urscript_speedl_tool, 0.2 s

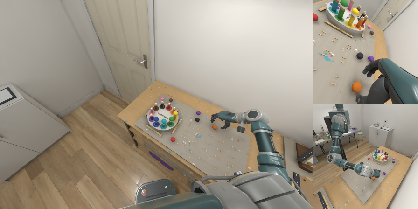R 411 642 344, 0 100 0, -66 0 76, 54, tips 15 12 124, 24 81 125, 6 81 126, -10 40 66, -21 39 60. Base. Camera 716, 0 78 63, 100 0 0

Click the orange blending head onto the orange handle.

speedl(in_tool([-0.001, -0.002, 0.000, -0.01, 0.02, 0.00]), a=5)
rq_move(111)
set_thumb([0.000, 0.000, 0.000])
set_index([0.000, 0.000, 0.000])
set_middle([0.000, 0.000, 0.000])
set_ring([0.000, 0.000, 0.000])
set_little([0.000, 0.000, 0.000])
set_base([0.000, 0.000, 0.00])
